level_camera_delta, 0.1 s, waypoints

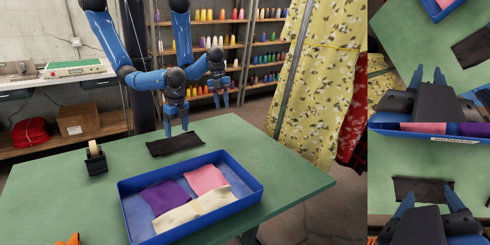R -33 438 712, 0 100 -1, -77 -1 -63, 75. L 170 381 834, 16 93 -34, -92 27 30, 30. Base. Camera 548, 0 49 87, 100 1 0

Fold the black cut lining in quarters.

R506500506500509499502 L500499500500500500500 B500500500
